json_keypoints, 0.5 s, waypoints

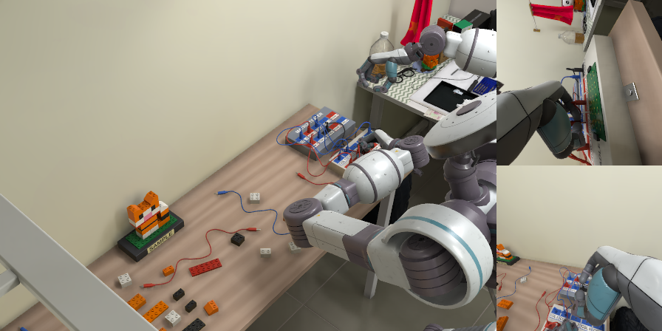R 634 -402 272, 0 57 -82, 100 1 0, 7, tips 24 39 134, 26 77 135, 9 54 93. L 605 -319 58, 68 42 -61, -60 79 -12, 0, tips 23 -44 133, 27 -69 137, 9 -56 78. Camera -244 1157 1560, 50 -54 -68, -74 -67 -1
{"right": {"points": [634.5, -470.2, 370.6, 620.8, -401.7, 272.1, 647.6, -401.4, 272.2], "thumb": [23.8, 38.7, 133.7], "index": [26.3, 77.4, 135.2], "middle": [8.6, 54.3, 92.7]}, "left": {"points": [524.2, -369.4, 131.1, 599.3, -310.8, 57.3, 611.2, -326.7, 59.6], "thumb": [22.8, -44.3, 133.4], "index": [27.1, -68.9, 136.6], "middle": [9.0, -55.8, 78.2]}}

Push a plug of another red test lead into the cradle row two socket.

{"right": {"points": [635.3, -470.8, 370.2, 621.4, -402.3, 271.8, 648.4, -402.0, 271.9], "thumb": [23.7, 38.5, 133.7], "index": [26.1, 77.2, 135.2], "middle": [8.6, 54.4, 92.9]}, "left": {"points": [521.3, -369.1, 127.4, 596.3, -309.8, 54.2, 608.3, -325.8, 56.3], "thumb": [25.3, -54.1, 129.2], "index": [29.2, -59.0, 131.1], "middle": [9.0, -55.9, 78.5]}}
